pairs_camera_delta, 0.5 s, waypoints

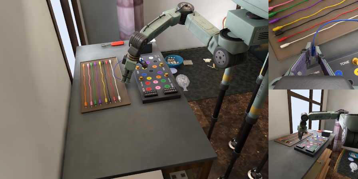R -47 -56 1146, -28 71 65, 18 -62 76, 10. Base. Camera 728, -5 -78 -63

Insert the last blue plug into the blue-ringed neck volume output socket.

position x=+33 y=+6 z=+14 rotation rx=-0.8 ry=-18.5 rz=-7.9 grip=-2 | base forward=+0 left=+0 turn_left=+0.0
